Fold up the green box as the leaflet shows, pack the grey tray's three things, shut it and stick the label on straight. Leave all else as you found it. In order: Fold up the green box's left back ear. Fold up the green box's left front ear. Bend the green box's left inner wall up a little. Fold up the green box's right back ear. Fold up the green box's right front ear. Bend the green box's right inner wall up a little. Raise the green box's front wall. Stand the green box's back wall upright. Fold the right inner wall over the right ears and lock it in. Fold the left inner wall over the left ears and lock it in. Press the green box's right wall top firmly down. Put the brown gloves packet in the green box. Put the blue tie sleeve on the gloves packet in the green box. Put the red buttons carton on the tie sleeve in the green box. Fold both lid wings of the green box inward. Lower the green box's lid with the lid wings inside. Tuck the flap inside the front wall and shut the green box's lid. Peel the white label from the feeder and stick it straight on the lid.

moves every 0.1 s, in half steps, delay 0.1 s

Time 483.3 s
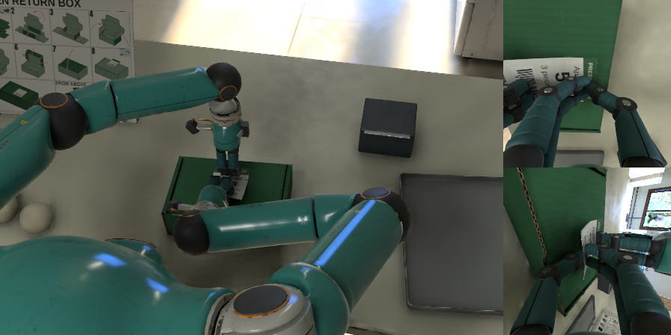C549 R472740442513557581509418557000t500491647i512504644m488504645e538691386 L477743463500600500517500599000t500503644i512496646m488496646e411674429

Lt500474482i500521488m500521488
Lm500521488
Rt500508497i500494497m500493497
R500498500t500503499i500498499m500497499 Lt500478485m500519489
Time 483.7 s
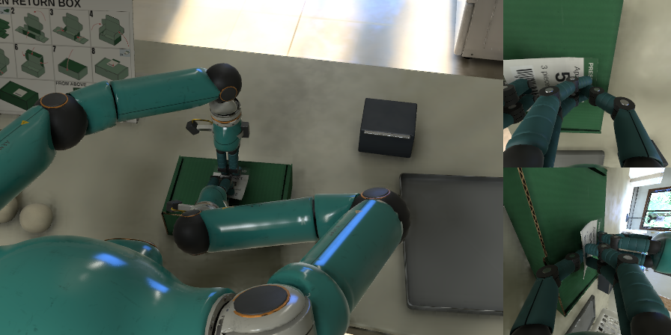C549 R472740442513557581509418557000t500491647i512504644m488504645e538692386 L477744463500600500517500599000t500498641i512499644m488500644e411674429

R500496500t500499500i500501500m500501500
R500496500t500498500i500502500m500502500
R500496500t500497500i500504500m500504500 Lt500480485m500518490
R501496498t500496499i500505500m500505500 Lt500485489i500513493m500513493
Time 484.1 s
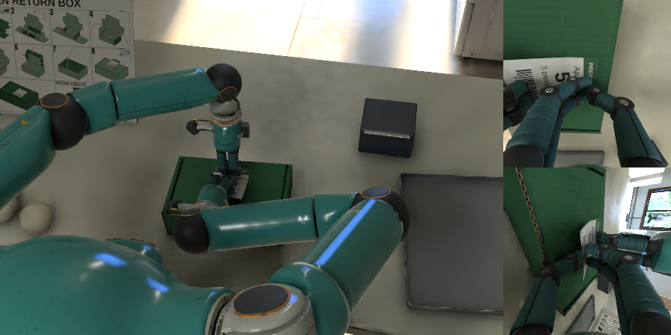C549 R472740442513557581509418557000t500489648i512505644m488505645e538691386 L477744463500600500517500599000t500498642i512499644m488500644e411674429

R501496498t500490498i500510501m500509500 Lt500490494i500509496m500509496
R501496498t500491497i500508502m500509501 Lt500496497i500504498m500504498
R499496497i500506502 Lt500502500i500499501m500499501
R496496486t500497498 Lt500505502i500496502m500496502
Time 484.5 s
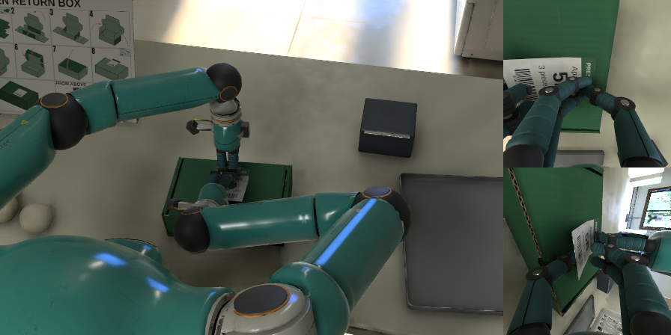C549 R473739442513557581509418556017t500480646i512514645m488514646e538691386 L477744463500600500517500599000t500500642i512498645m488499645e411674429

R496496475t500500499i500502501 Lt500505501
R494498469t500502498e500502500 Li500497501m500497501
R494496467t500503498 Li500497501
R500490468t500503499 Lm500497501
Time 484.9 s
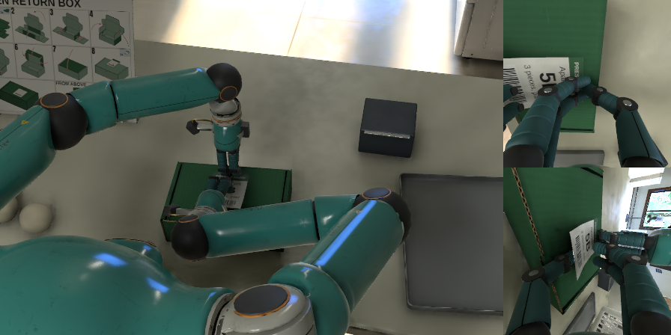C549 R472738437513557581509418556020t500479644i512516647m488516646e538691386 L477744463500600500517500599000t500502642i512497645m488497645e411674429

R509486468t500503500
R517478466t500503501 Lt500504501
R520474465 Lm500496502
R513482477t500501501
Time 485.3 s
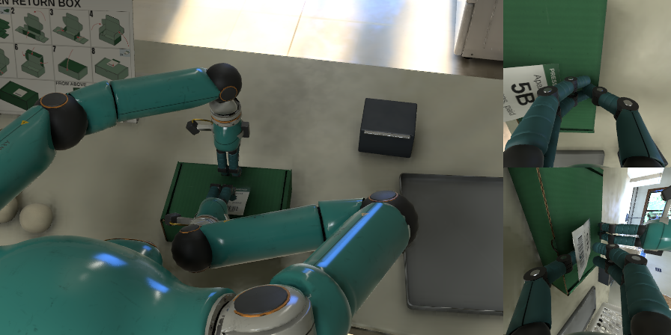C549 R474734429513557581509418557017t500482644i512516647m488516646e540691384 L477744463500600500517500599000t500503642i512496645m488497645e411674429

Rt500501501 Li500496502
Rt500500501
Rt500500501
hold
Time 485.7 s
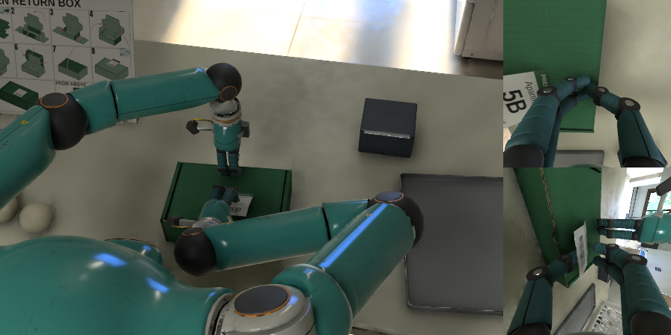C549 R475733428513557581509418557016t500483645i512516647m488516646e542691383 L477743463500600500517500599000t500504642i512496645m488496645e411674429

Li500497501
hold
Re500492504 Li500498501
R499494502 Lm500497501
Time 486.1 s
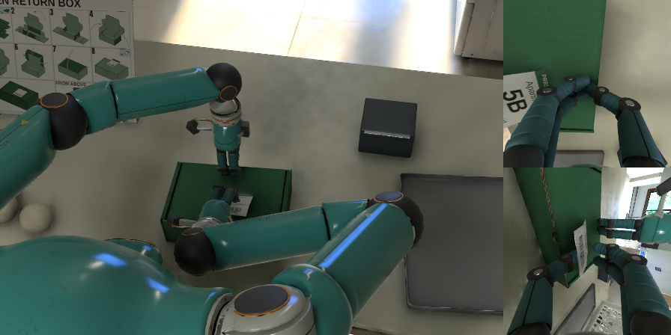C549 R475733428513557581509418557016t500483646i512516647m488516646e542691383 L477743463500600500517500599000t500505642i512496645m488496645e411674429

R500490504502500501500
R501490503503500499500t500499500 Lm500498501
R501488503503500499500 Lt500500501
R500488504503500499500 Li500499501
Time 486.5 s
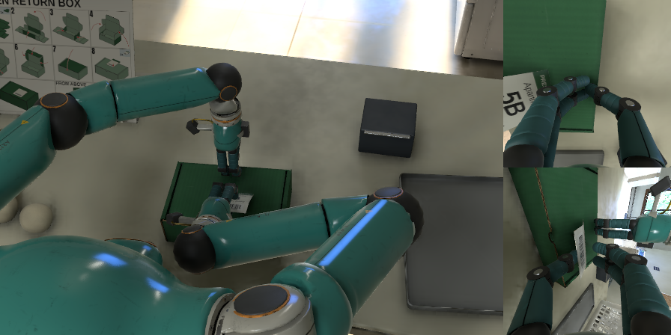C549 R475731428513556582509417555016t500482646i512516647m488516646e542689384 L477743463500600500517500599000t500505642i512495645m488496645e411674429

R500490504503500499500 L497502501
R501494503 L497486501
R500496500 L496468500m500499501
L486460501
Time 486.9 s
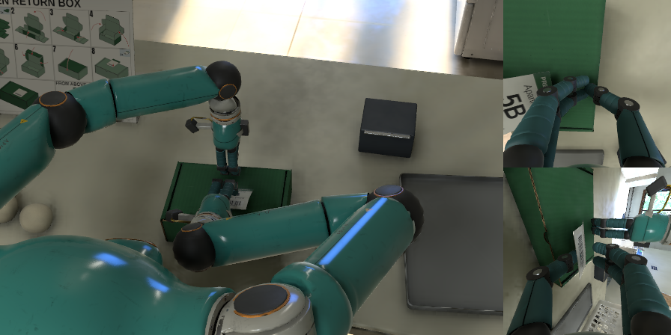C549 R475729429513555583509416554017t500482646i512516647m488516646e542688385 L476741463500600500517500599000t500505643i512495646m488495646e411673429

R499500502 L472464500499500497500t500490495i500509496m500508496
R497502514 L453470501498500492500t500479487i500517491m500517491e427482523
R491502527t500501499 L437474501497498489500t500477485i500519489m500519489e409484522
R489502535 L429476504497498489500t500485490i500513493m500513493e405488518
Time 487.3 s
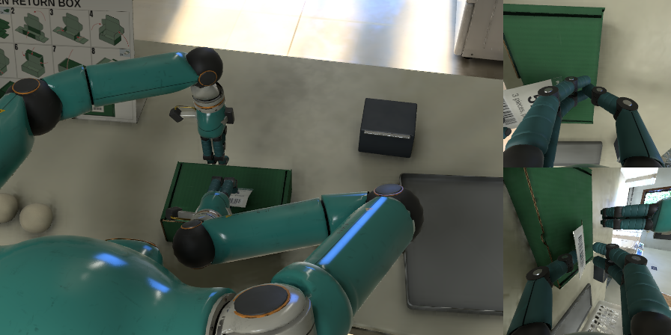C549 R475729431513555583509416554017t500482646i512516647m488516646e542688385 L469734463504600500516499599000t500500641i512498645m488497645e401669433

R488502537 L429476504497500489500t500493496i500507497m500507497
R490504538 L431480500496500491500t500500499i500502500m500502500
R491502536 L436478500498498492500t500505502i500497502m500497502
R494502522 L459488500t500505502i500497502m500497502
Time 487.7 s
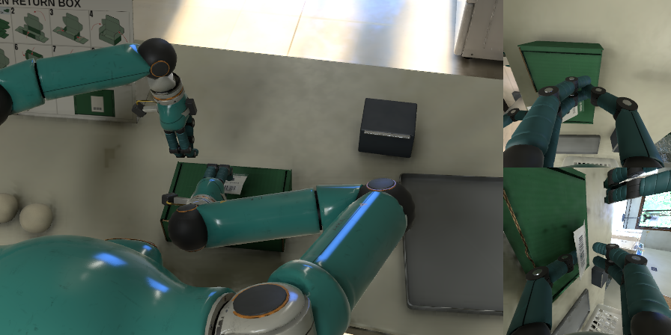C549 R472729439514555583509416554016t500483645i512516647m488516646e539687387 L453728464512599498516500599000t500501641i512497645m488497646e380667435

Re498494503 L488496500498500499500i500497501m500497501
Rt500499501
hold
L499502502500500500500
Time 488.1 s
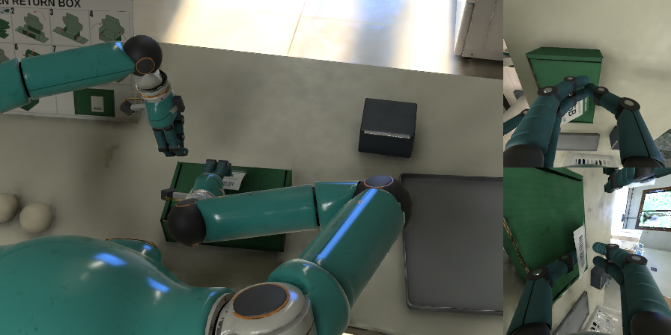C549 R472729441513555583509416554017t500482645i512516647m488516646e538686388 L450727464514599498515500599000t500505642i512494647m488494647e374666435

Lt500490495i500509496m500509496
Lt500479488i500518490m500518490
Lt500475483i500522487m500522487
Lt500482489i500515491m500516491
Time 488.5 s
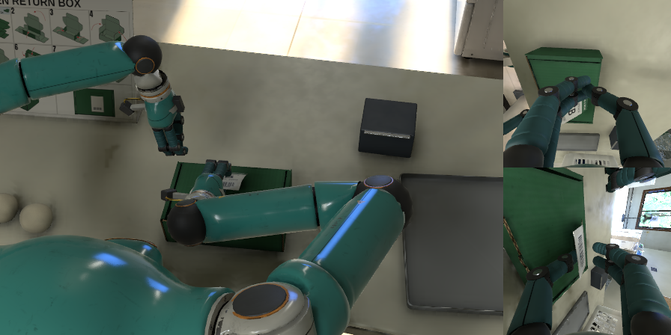C549 R472729441513555583509416554017t500482646i512516647m488516646e538686388 L450727464514599498515500599000t500500640i512498645m488498645e374666435

R498502499 Lt500491494i500509495m500509495
Lt500497499i500503499m500504499
R500500500 Lt500503501i500499501m500499501
Lt500507503i500496502m500496502
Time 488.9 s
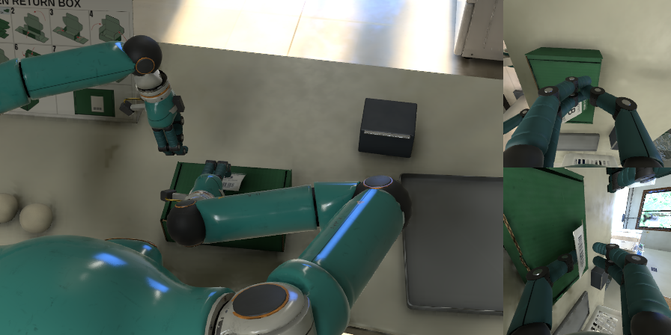C549 R471729441513555583509416554017t500482646i512516647m488516646e538687388 L450727464514599498515500599000t500499640i512497645m488497645e374666435

Rt500501499 Lt500506502
hold
hold
R504502505
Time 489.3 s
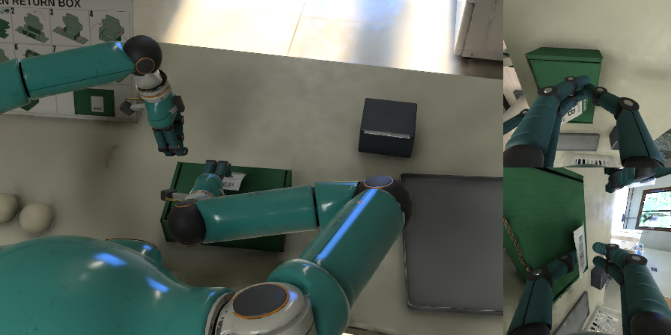C549 R472729441513555583509416554016t500483645i512516647m488516646e538687388 L450727464514599498515500599000t500502641i512495646m488496646e374666435

R507506508502498501500
R505508507
R503510502 Lt500494498i500505498m500505498
R499512497498500499500t500499501 Lt500483491i500514493m500515493
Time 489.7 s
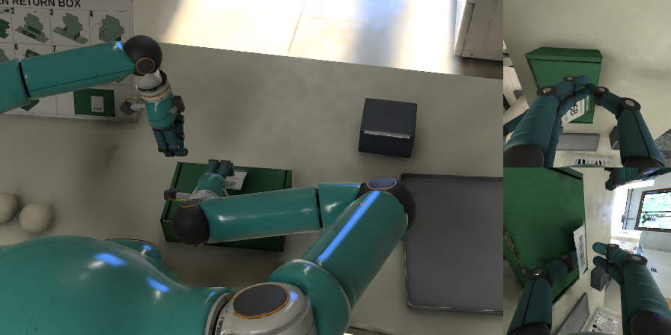C549 R473730442512554583508416554016t500483645i512516647m488516646e539687387 L450727464514599498515500599000t500505642i512494647m488494647e374666435

R498514495 Lt500476484i500521488m500521488
R498514492497500501500 Lt500483490i500515492m500515492
R499514490 Lt500492495i500508496m500508496
R498516492497500501500 Lt500499499i500502499m500502499
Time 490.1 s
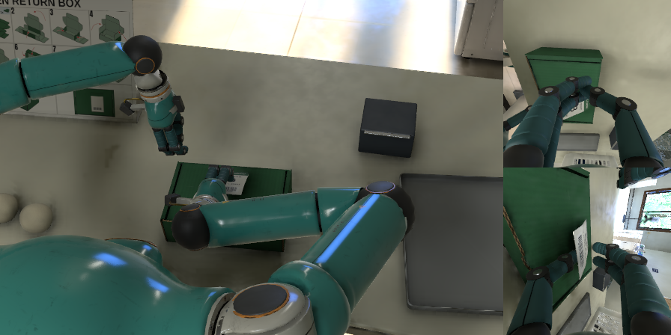C549 R472733441513556582509417555017t500482646i512516647m488516646e539688387 L450727464514599498515500599000t500499640i512498644m488499645e374666435

R498516492496500500500 Lt500505502i500497502m500497502
R499514493 Lt500506503i500496502m500496502
R499514493497500501500t500501500e500500500
R498514495497500501500
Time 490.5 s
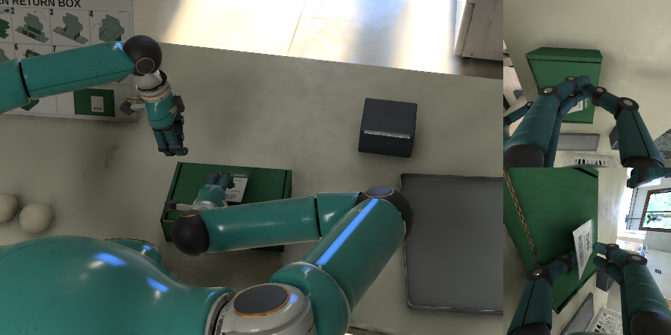C549 R472737439512557581509418557017t500482646i512516647m488516646e539690386 L450727464514599498515500599000t500502641i512496646m488496646e374666435

R499512497497500501500
R501508498 Lt500503501
Rt500500499
Lt500494496i500506497m500505497
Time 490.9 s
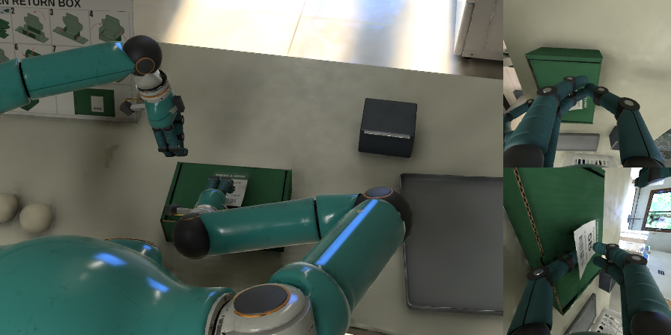C549 R472739438512559580509419558016t500483646i512516647m488516646e539691386 L450727464514599498515500599000t500505643i512494647m488494647e374666435

Lt500483490i500515492m500515492
Lt500475483i500522487m500522487
Lt500481488i500516491m500516491
L508502498497500501500t500490494i500510495m500510495
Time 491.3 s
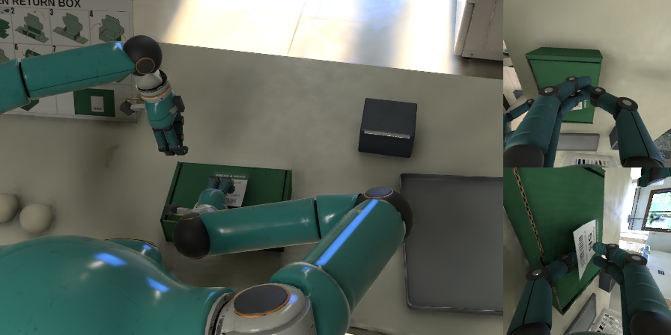C549 R472739438512559580509419558016t500483645i512516647m488516646e539691386 L450727464514599498515500599000t500498639i512499644m488499644e374666435

Rt500499501 L533508494492502507500t500497498i500504498m500504498
L556514490485502510500t500502501i500499501m500499501
L566518489483502514500t500507503i500496502m500495502
L565518491483502514500i500496502m500496502
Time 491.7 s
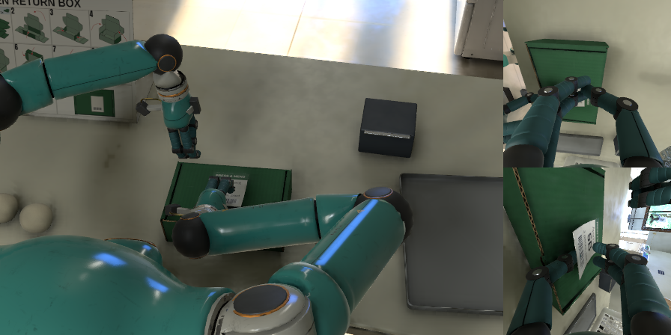C549 R472739438512559580509419558017t500482646i512516647m488516646e539691386 L458730462508599490516509598000t500500640i512497645m488497645e384667435

L563518490484500512500
L559520489485500510500
Rt500501500 L546526492491502508500
L532532493495500509500t500494497i500506497m500506497
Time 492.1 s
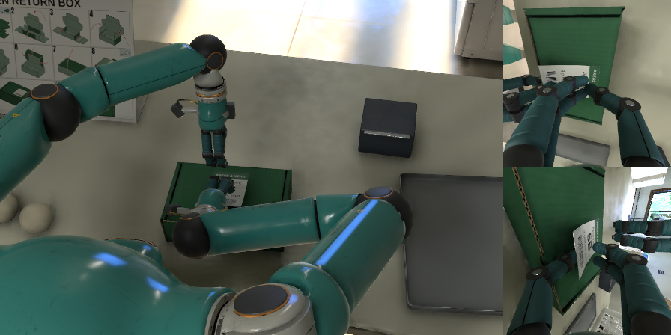C549 R472739438512559580509419558017t500482646i512516647m488516646e539691386 L472734460500597477516523596000t500505642i512494647m488494647e409670430

L517536494t500482490i500515492m500515492
L507532495501500503500t500474483i500522487m500522487
L501526498t500480488i500517491m500517491
L500522500t500489494i500510495m500511495
